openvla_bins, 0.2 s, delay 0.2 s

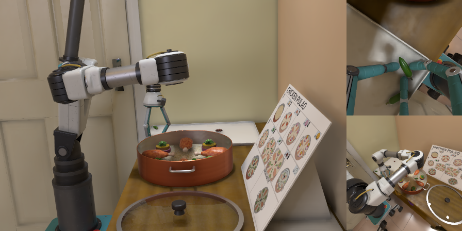R -79 106 1709, 0 99 13, -100 0 0, 22, tips 0 -17 200, 15 9 200, -16 9 199. Base. Camera 549, -7 -97 -25

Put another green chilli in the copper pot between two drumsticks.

129 120 125 133 147 129 40 128 128 128 128 128 128 128 128 128 128 128 128
